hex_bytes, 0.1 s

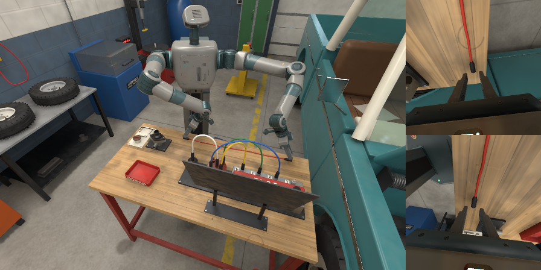R -112 863 971, -48 87 14, -29 0 -96, 36. L 521 862 781, 48 87 -14, 29 0 96, 36. Base. Camera 915, 0 67 74, 100 0 0

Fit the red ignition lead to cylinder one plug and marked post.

8387F9861800800800B8A838802868800800800B8B800800800
